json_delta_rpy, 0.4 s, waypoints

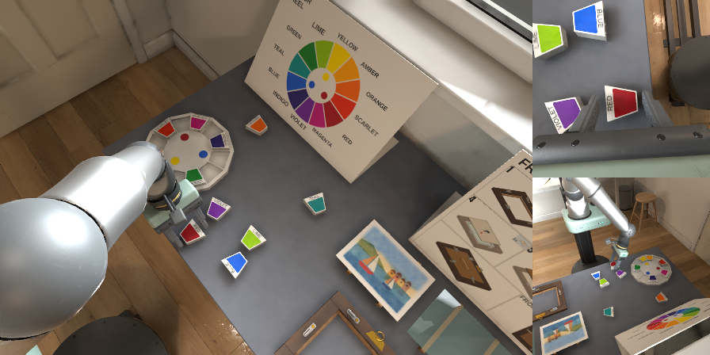R 479 71 25, -1 -41 -91, -100 1 1, 58. Camera 457 -178 771, 29 30 -91, 76 -65 3

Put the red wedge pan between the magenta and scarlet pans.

{"arm": {"position": {"x": -0.1, "y": -0.2, "z": -0.6}, "grip": 0.30}}
